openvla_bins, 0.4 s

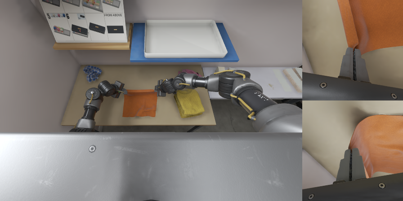R 38 -79 875, -36 3 93, -6 100 -6, 2. L -206 -78 875, 26 -4 96, -45 88 16, 2. Base. Head 0 64. Camera 1617, 0 -44 -90

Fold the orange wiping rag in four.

126 155 118 111 130 125 0 128 155 119 120 127 137 0 128 128 128 128 128
